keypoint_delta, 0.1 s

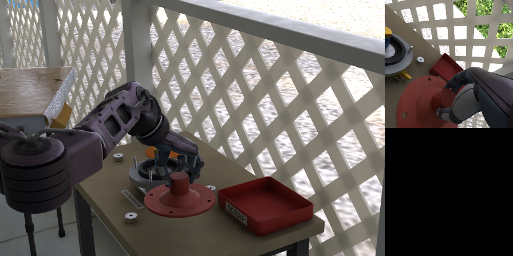R -40 496 1003, 1 100 0, 89 0 45, 31, tips 12 17 104, 20 60 105, 5 60 105, -9 36 47, -18 35 43. Base. Camera 613, -1 36 93, 100 3 0

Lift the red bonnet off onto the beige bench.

R501549495513501507487501494t501519495i499491498m501490496r500500500l500500500 B500500500
